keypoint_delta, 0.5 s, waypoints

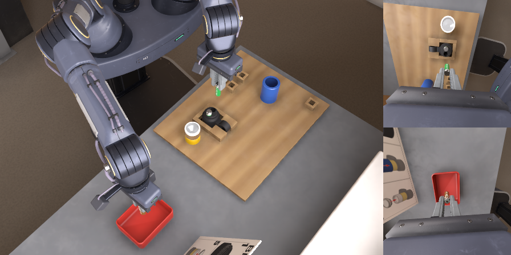R -136 980 421, 0 100 0, -75 0 66, 13. L 53 950 751, 0 100 1, -75 0 66, 13. Base. Camera 1844, -2 84 54, 100 2 0

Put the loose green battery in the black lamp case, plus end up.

R500500500497499504504499498 L487531475502499495495499501 B500500500
